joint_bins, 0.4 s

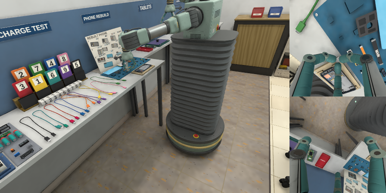R joints 103 53 -76 123 -119 133 114, 379 -246 1082, 0 0 -100, 0 100 0, 142, tips 0 -82 147, 71 41 147, -71 41 147. L joints 74 59 -87 106 -132 98 16, 458 327 833, 1 0 -100, 100 -4 1, 10, tips 0 12 132, 11 -6 133, -12 -7 133. Torso joints 349. Base. Camera -298 1200 1310, 49 -68 -54, -84 -54 -8

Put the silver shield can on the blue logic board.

128 128 128 128 128 128 128 255 128 128 128 128 128 128 128 128 128 119 125 128 166 112 135 172 0 128 128 128 128 128 128 128 128 128 128 128 128 128
